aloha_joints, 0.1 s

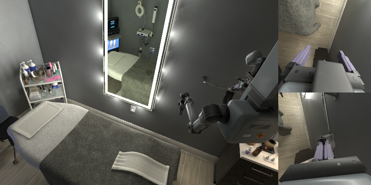R joints 137 51 -122 130 -65 -10 -84, 504 -232 727, 60 3 -80, 75 -38 55, 6. L joints 18 -5 -4 84 23 -100 48, 540 185 376, 5 -13 -99, 91 -41 10, 94. Torso joints 697. Base. Camera -722 874 1613, 77 -13 -62, -8 -99 11
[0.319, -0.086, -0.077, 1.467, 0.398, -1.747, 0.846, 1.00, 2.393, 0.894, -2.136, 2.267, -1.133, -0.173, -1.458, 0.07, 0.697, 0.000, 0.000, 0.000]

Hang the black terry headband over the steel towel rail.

[0.318, -0.087, -0.075, 1.464, 0.398, -1.743, 0.845, 1.00, 2.323, 0.870, -2.176, 2.344, -1.100, -0.289, -1.370, 0.05, 0.699, 0.000, 0.000, 0.000]
